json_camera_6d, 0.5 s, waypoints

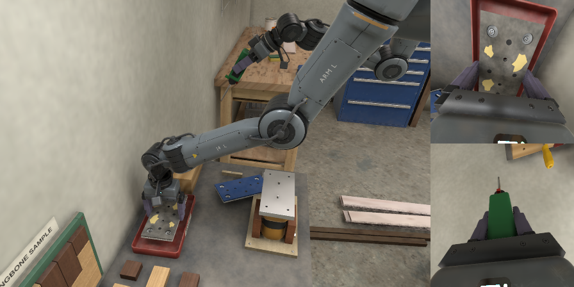R 82 -270 1054, -72 44 53, -27 52 -81, 46. L -153 214 929, 1 84 55, -99 -8 14, 92. Base. Camera 1564, 0 -84 -55
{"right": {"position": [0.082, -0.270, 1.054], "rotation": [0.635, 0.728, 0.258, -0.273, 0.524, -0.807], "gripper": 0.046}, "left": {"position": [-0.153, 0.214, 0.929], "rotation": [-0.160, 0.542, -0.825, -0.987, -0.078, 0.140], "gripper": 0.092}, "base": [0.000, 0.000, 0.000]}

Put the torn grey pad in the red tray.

{"right": {"position": [0.082, -0.271, 1.053], "rotation": [0.635, 0.728, 0.259, -0.272, 0.524, -0.807], "gripper": 0.036}, "left": {"position": [-0.155, 0.241, 0.948], "rotation": [-0.161, 0.544, -0.823, -0.987, -0.079, 0.141], "gripper": 0.082}, "base": [0.000, 0.000, 0.000]}
